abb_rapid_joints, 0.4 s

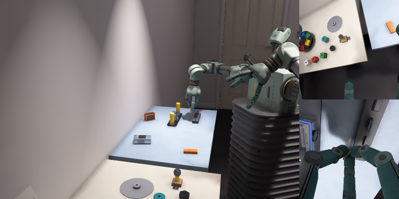R joints 68 83 -65 131 -132 114 57, 336 -402 895, 6 -4 -100, -67 74 -7, 3, tips 0 -10 147, 8 5 146, -7 5 146. L joints 99 64 -45 140 -129 117 -72, 412 245 1177, 74 -23 -63, -31 -95 -2, 142, tips 0 82 147, 71 -41 147, -71 -41 147. Torso joints 305. Base. Camera 1034 1256 1483, -23 -93 -29, -97 24 -1
T_ROB_R: MoveAbsJ [67.8,83.1,-65.3,131.2,-131.8,114.0,57.4], vmax, fine, tool0;
T_ROB_R: g_MoveTo 2.6;
T_ROB_R: Set_thumb [0.0,-10.5,147.0];
T_ROB_R: Set_index [7.6,5.0,146.0];
T_ROB_R: Set_middle [-6.8,4.7,146.4];
T_ROB_L: MoveAbsJ [99.4,64.1,-45.1,139.9,-129.3,116.8,-72.2], vmax, fine, tool0;
T_ROB_L: g_MoveTo 142.1;
T_ROB_L: Set_thumb [0.0,82.0,146.6];
T_ROB_L: Set_index [71.1,-41.0,146.5];
T_ROB_L: Set_middle [-71.1,-41.0,146.5];
Set_torso [305.0];
Set_base [0.0,0.0,0.0];

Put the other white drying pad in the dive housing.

T_ROB_R: MoveAbsJ [66.3,84.2,-63.9,134.8,-143.0,111.0,78.8], vmax, fine, tool0;
T_ROB_R: g_MoveTo 0.0;
T_ROB_R: Set_thumb [0.0,-4.5,144.0];
T_ROB_R: Set_index [5.6,1.0,144.1];
T_ROB_R: Set_middle [-4.8,-0.3,144.4];
Set_base [-0.1,0.1,0.0];
